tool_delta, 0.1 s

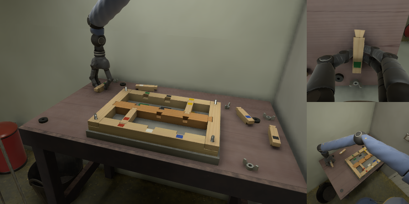R -286 475 1144, 0 100 -1, -93 0 38, 21, tips 0 -22 175, 15 21 177, -15 21 177. Base. Camera 499, 1 45 89, 100 -3 0

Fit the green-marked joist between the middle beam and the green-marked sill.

R500500497500500500485t500527488i500478492m500478492 B500500500
